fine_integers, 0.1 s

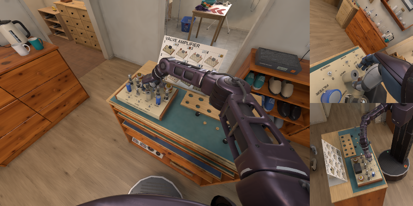R 587 78 143, 8 -2 -100, 18 98 -1, 40, tips 13 13 104, 20 65 106, 5 66 106, -8 33 55, -18 33 49. Base. Head 5 52. Camera 127 5 614, 61 5 -79, 8 -100 0
58650,7761,14293,2689,30457,-201,4014,1255,1270,10422,2016,6535,10552,514,6553,10571,-820,3328,5467,-1829,3291,4924,0,0,0,802,9056

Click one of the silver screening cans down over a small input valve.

58690,7760,14141,2666,30196,-252,4020,1257,1293,10419,2008,6586,10539,510,6561,10568,-820,3412,5520,-1816,3294,4940,2,-7,-4,798,9056
